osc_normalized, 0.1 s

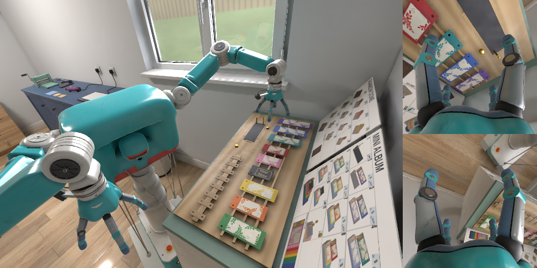R 456 -163 209, -1 -1 -100, 0 100 -1, 126, tips 0 -73 123, 72 0 123, 0 72 123, -72 0 123. L 320 630 133, -1 0 -100, -90 -44 0, 126, tips 0 73 123, 73 0 123, 0 -73 123, -73 0 123. Base. Camera 814 -109 611, -70 44 -56, 60 79 -13

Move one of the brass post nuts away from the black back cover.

[0.000, 0.000, 0.000, 0.000, 0.000, 0.000, -1.00, 0.000, 0.000, 0.000, 0.000, 0.000, 0.000, 0.000, 0.000, 0.000, 0.000, 0.000, 0.000, -0.012, 0.009, -0.029, 0.000, 0.000, 0.000, -0.94, 0.000, -0.044, 0.000, -0.044, 0.000, 0.000, 0.000, 0.044, 0.000, 0.044, 0.000, 0.000, 0.000, 0.000, 0.000]
